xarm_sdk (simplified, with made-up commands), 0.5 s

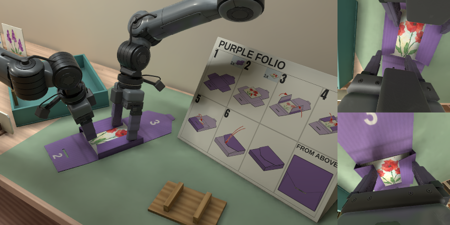R 232 -74 810, -29 8 -95, -64 -76 13, 94. L 185 18 826, 29 2 -96, -64 -74 -21, 64. Base. Camera -506 -443 1393, 80 25 -54, 31 -95 0
right.set_servo_cartesian([232.3, -74.0, 809.9, 172.2, 15.7, -42.3])
right.set_gripper_position(847)
left.set_servo_cartesian([185.5, 17.5, 826.2, -167.9, -11.6, -43.1])
left.set_gripper_position(579)
base.move(0.0, 0.0, 0.0)

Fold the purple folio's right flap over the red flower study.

right.set_servo_cartesian([230.6, -75.3, 804.2, 171.5, 15.6, -42.5])
right.set_gripper_position(850)
left.set_servo_cartesian([97.5, 67.0, 823.5, -177.0, -1.8, -38.3])
base.move(0.0, 0.1, 0.0)
